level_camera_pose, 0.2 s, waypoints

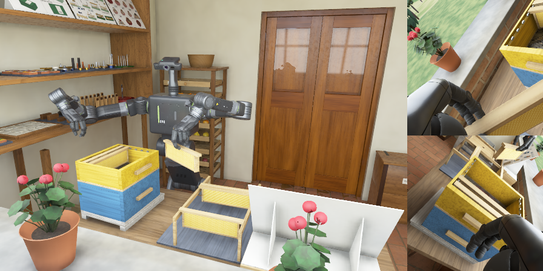R -660 424 1496, 0 100 0, 91 0 -42, 27, tips 15 25 124, 24 68 126, 6 68 126, -10 40 66, -21 39 60. L -95 393 1209, -4 100 -4, 79 5 61, 16, tips 15 -31 124, 24 -62 126, 6 -63 125, -10 -43 56, -22 -42 51. Base. Camera 785, 0 27 96, 100 -1 0
R335606624500600500591500458027t500500500i500500500m500500500r500500500l500500500 L476598552496600496579505561016t500500500i500500500m500500500r500500500l500500500 B500500500

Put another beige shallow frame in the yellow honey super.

Rr500500499 L463594558495600497588505547001t504473489i497515495m499513494
